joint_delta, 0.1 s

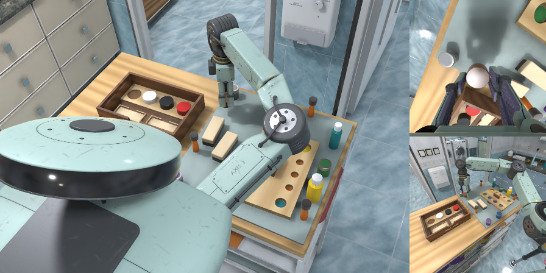R joints 34 111 -86 87 -69 95 114, 755 120 86, 0 0 -100, -86 -51 0, 46. Torso joints 619. Base. Camera -87 -342 997, 55 36 -75, 48 -88 -8

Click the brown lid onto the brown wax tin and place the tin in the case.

R431529504462522521538490 B500500500
